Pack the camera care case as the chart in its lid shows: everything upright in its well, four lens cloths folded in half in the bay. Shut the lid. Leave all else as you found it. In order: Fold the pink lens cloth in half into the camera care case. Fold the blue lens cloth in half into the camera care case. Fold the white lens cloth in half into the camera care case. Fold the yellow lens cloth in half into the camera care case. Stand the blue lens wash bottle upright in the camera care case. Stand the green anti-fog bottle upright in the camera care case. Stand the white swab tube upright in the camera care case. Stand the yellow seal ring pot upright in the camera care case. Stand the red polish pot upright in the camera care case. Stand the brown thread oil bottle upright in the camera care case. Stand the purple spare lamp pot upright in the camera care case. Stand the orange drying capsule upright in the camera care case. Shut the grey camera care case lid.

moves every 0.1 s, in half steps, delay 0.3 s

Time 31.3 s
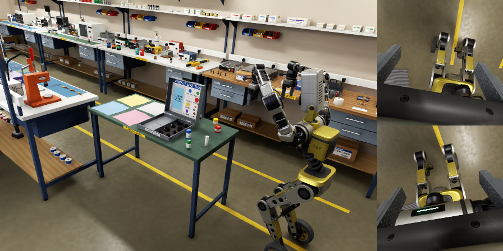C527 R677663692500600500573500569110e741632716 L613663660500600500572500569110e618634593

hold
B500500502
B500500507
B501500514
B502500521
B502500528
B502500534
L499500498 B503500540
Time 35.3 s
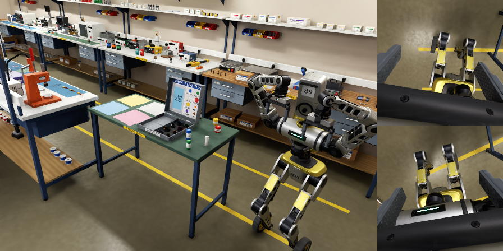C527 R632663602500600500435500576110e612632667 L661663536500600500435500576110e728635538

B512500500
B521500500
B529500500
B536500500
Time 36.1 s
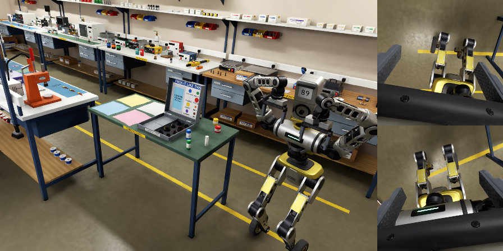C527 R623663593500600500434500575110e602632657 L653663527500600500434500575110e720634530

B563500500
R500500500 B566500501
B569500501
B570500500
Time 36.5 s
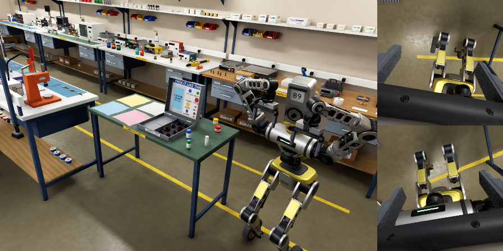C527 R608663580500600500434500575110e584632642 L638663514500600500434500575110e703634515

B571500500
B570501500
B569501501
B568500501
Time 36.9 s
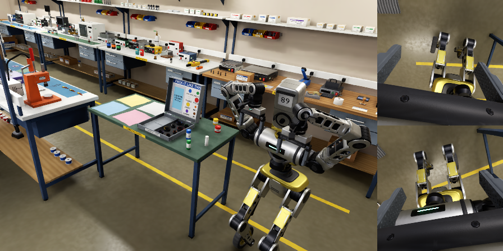C527 R584663557500600500434500575110e562632622 L614663492500600500434500575110e681634495

B565499500
B561500500
B557500500
B552500501
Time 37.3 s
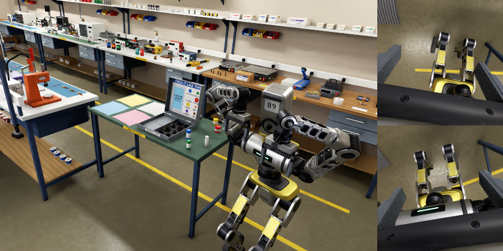C527 R561663537500600500434500575110e539632602 L591663471500600500433500575110e658634475

B545500501
B539500500
B532500500
B525500500
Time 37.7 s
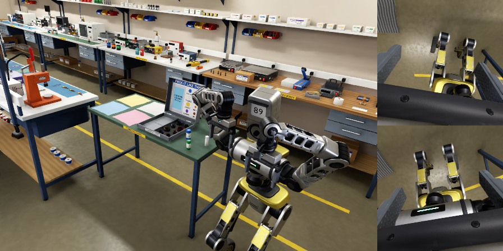C527 R542663520500600500434500575110e520632585 L572663455500600500433500575110e639634458

B517500500
B510500500
B504500499
B505500494
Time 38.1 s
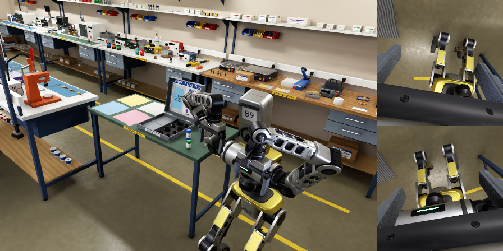C527 R532663511500600500433500575110e509632575 L562663446500600500433500575110e629634448

B511500486
B518500479
B525499472
B531499464
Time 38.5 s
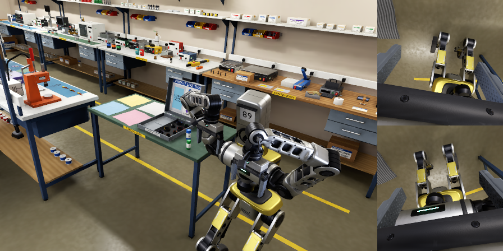C527 R529663509500600500434500575110e507632573 L559663443500600500434500575110e626634446

B536499457
L496500500 B541498451
R498500501 B547498445
B552497440
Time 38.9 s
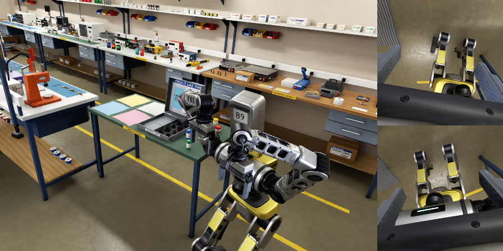C527 R519663508500600500440500580110e503632574 L543663440500600500440500580110e610634437

B555497435
B558496430
B562496426
B565495423
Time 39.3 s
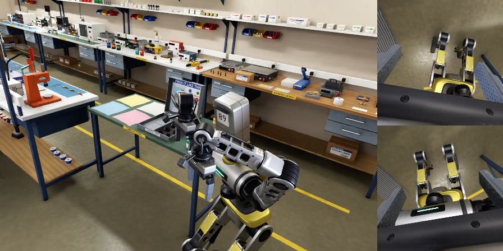C527 R499663508500600500454500589110e494632576 L511663437500600500454500589110e577634424

B567495421
B568495419
R501500502 B570495417
B570494416
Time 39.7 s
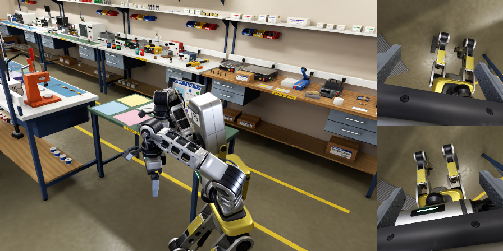C527 R476663513500600500472500596110e483632582 L475663441500600500472500596110e530634414

B570494417
B569495418
B568495420
B566495422
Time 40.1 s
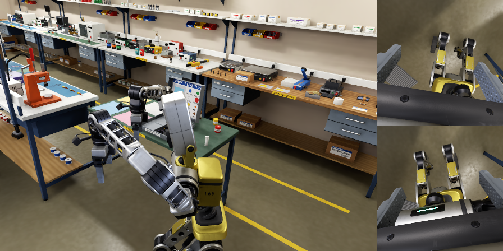C527 R448663525500600500497500600110e472632590 L429663456500600500497500600110e476634417

L501500502 B563496425
B560496428
B557496432
B553497437
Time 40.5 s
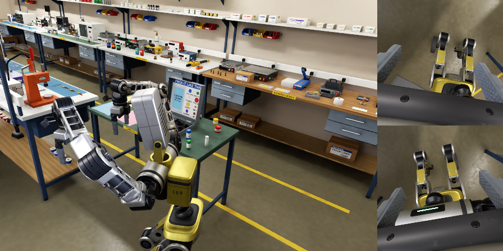C527 R422663547500600500524500597110e463632602 L384663485500600500524500597110e425634432

B548498442
B543498448
B538498455
B533499461
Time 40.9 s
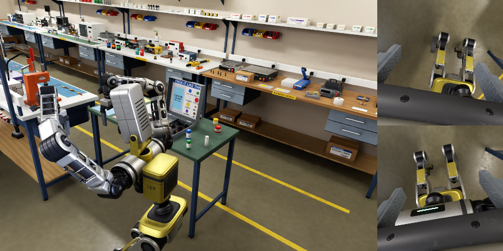C527 R407663568500600500544500590110e459632612 L357663515500600500544500590110e386634454

B527499468
L501500497 B521500475
B515500483
R499500498 L500498496 B509500490
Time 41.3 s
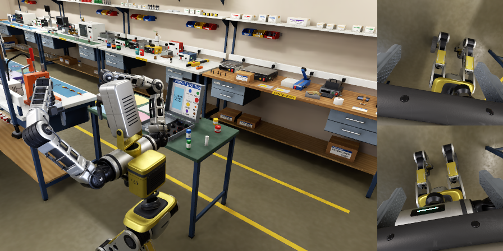C527 R399663583500600500556500583110e457632620 L343663538500600500556500583110e363634474

B504500496
B508500500
L502500499 B519500501
B532500500
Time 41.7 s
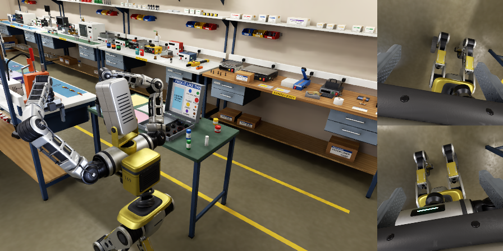C527 R397663590500600500561500579110e456632623 L338663548500600500561500579110e354634482

B542500500
B551500500
R500500500 B557500500
B562500500
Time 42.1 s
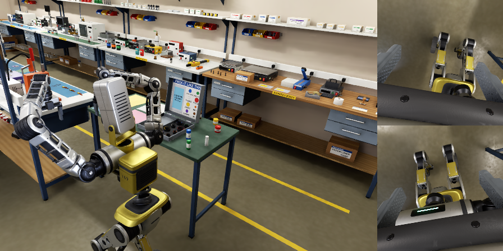C527 R391663594500600500561500579110e450632628 L332662552500600500561500579110e348634487

B565500500
B566500500
B564500500
B560500500
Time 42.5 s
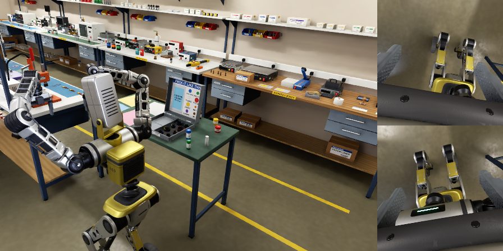C527 R375663607500600500561500579110e431632642 L316663565500600500561500579110e329634502

B555500500
B548500500
B538500500
B528500500
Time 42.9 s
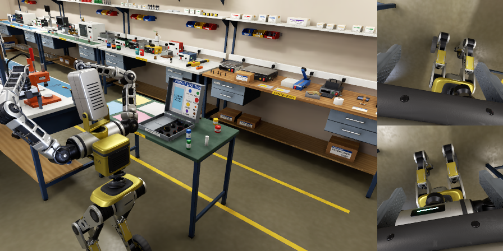C527 R349663626500600500561500579110e409632659 L291663584500600500561500579110e306634519

B517500500
B507500499
B501500496
B501500490
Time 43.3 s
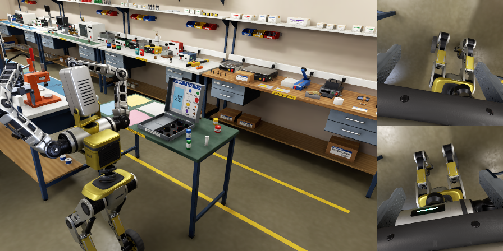C527 R335663637500600500561500579110e395632670 L277663595500600500561500579110e292634529

B503500483
B505500476
B506500469
L501500502 B507500462
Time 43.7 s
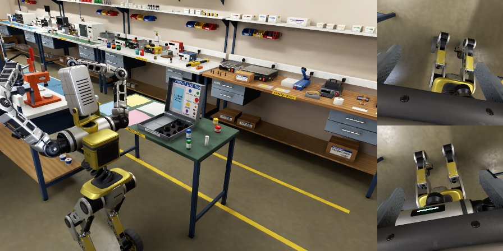C527 R335663638500600500562500578110e395632671 L276663597500600500562500578110e290634532

B508500456
R501500502 B509499451
B510499446
B511499440
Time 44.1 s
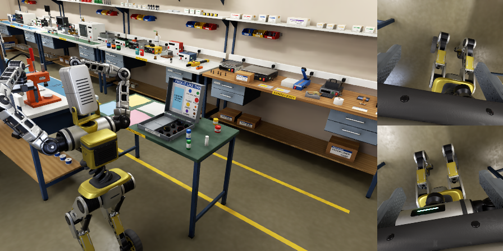C527 R338663643500600500569500572110e401632670 L276663608500600500569500572110e284634541

B511500435
B512500431
B513499428
L501500502 B513499425
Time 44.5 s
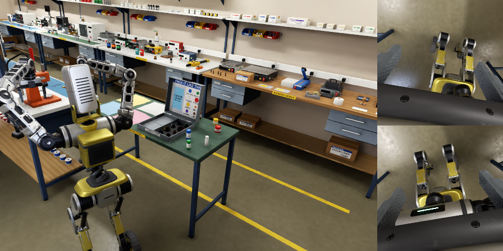C527 R346663652500600500580500560110e412632668 L278663627500600500580500560110e276634560

B513499422
B514499419
B515499417
B515499416
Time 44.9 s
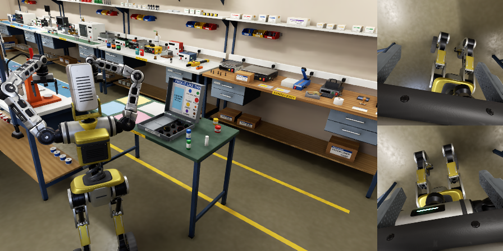C527 R358663660500600500591500541110e426632662 L286663651500600500591500542110e270634586

B515499416
B515499416
B515499417
B514498418
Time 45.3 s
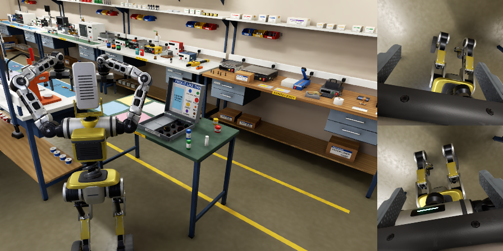C527 R373663666500600500598500517110e440632651 L302663675500600500598500518110e269634616

B514498419
B514499422
B513500425
B512499428
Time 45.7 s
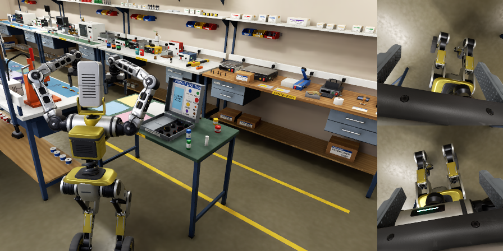C527 R390663669500600500600500492110e451632637 L323663695500600500600500492110e277634646

B512499432
B512499436
B510500441
B509500447
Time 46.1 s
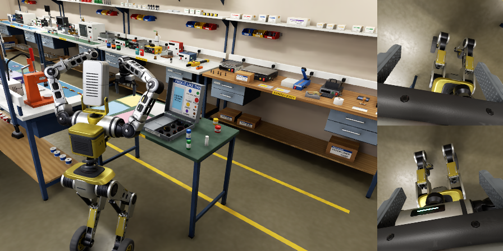C527 R404663667500600500596500472110e457632622 L344663707500600500596500472110e291634671

B508500452
B508499458
B507500464
L497500499 B505500471
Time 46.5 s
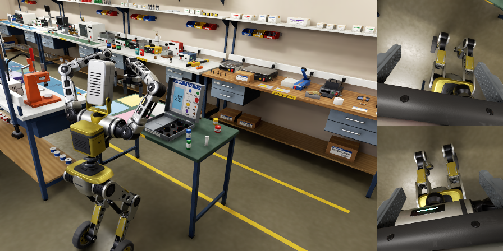C527 R417663663500600500588500453110e460632610 L367663714500600500588500453110e305634688

B504500477
B503500484
B502500491
R498500501
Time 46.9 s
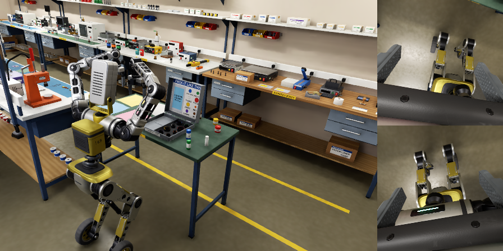C527 R424663660500600500582500443110e461632602 L380663716500600500582500443110e315634697

hold
hold
hold
R515508519512494492500 L497500521509490496500e490508507
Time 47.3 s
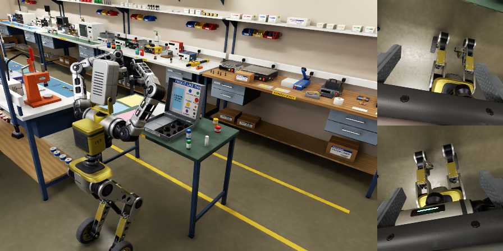C527 R426663659500600500580500440110e461632600 L383663717500600500580500440110e318634700

R529514540523490487500 L492500541518480492500e482514515
R533516549526488486500 L492500550520476491500e481516517
R535516548527488483500 L492500550520476491500e483518516
R535518548527488483500e523516496 L492500550522476490500e483518516
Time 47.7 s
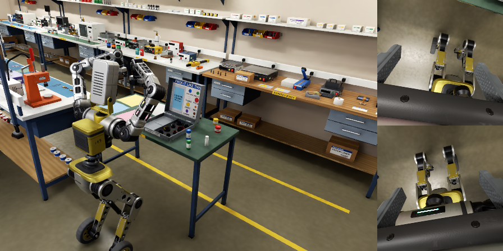C527 R427663660502600503581500442110e461632600 L383663718501600503582500443110e317635700

R532516547528488485500e532522503 L492498550522476490500e482518515
R532514547528488485500 L492498550521476488500e484514509
R534514546528490485500 L492498545520478491500e486512508
R534514546528490485500 L495498527513486494500
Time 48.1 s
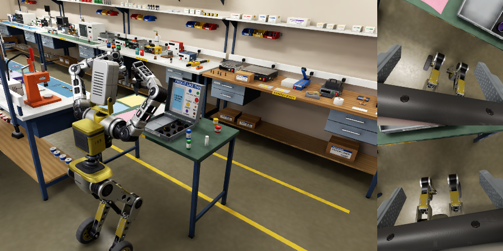C527 R435667671512596524586501450110e465634599 L381663729507598519591502459110e313639704

R531514543526490486500 L498500510
R519510527516492491500
R506502508
R500498500502500499500
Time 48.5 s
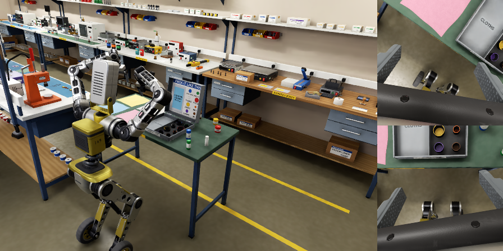C527 R442670681520587545590501457110e470638598 L379662738509594533596500473110e311641706

hold
hold
hold
R496502502
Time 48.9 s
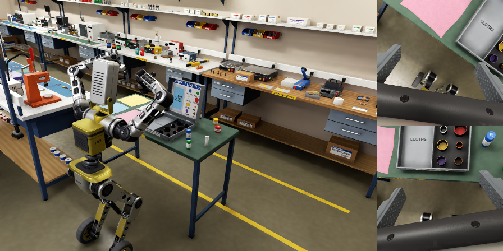C527 R444671684522583551592500461110e472640597 L379662738509594533596500474110e311641706

R490504502499500507500
R479508503499500513500
R469512503501500522500e500500500
R456514505500500529500e498500501
R445514505500502535500e502502504
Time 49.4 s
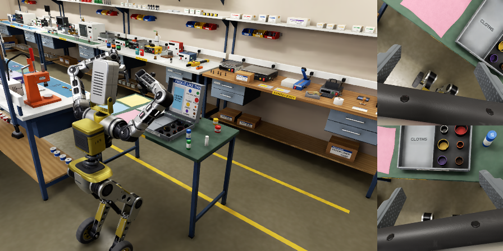C527 R444672684521583552592501460110e472640598 L379662738509594533596500473110e311641706

R435514503499504542500e505504506
R427510503496506550500e505506506
R418502502495508557500e505506506
R413494502492510565500e506506508
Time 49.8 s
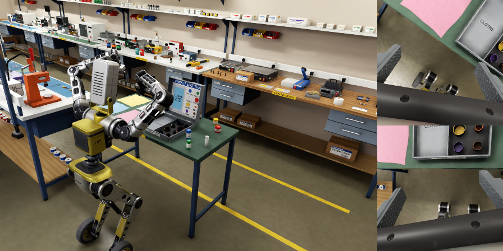C527 R434675686504586552589521460110e472640598 L379662738509594533596500473110e311642706

R409486502488514571500e508508507
R409474504486520576500e507508510
R413460507482524581500e509510509
R422448511476528588500e509510511
